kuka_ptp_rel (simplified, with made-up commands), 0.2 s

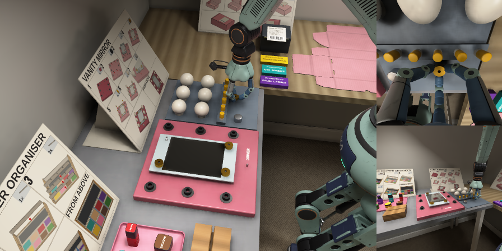R joints 26 38 109 8 25 88, 404 -210 31, 0 0 -100, -50 -86 0, 20, tips 0 -19 146, 16 10 146, -13 8 146. Torso joints 277. Base. Camera 407 822 841, 12 -72 -68, -99 -17 1

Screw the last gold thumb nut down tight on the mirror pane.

PTP_REL {A1 -0.16, A2 -2.81, A3 0.22, A4 -1.55, A5 2.70, A6 -8.71}
GRIP(5.2)
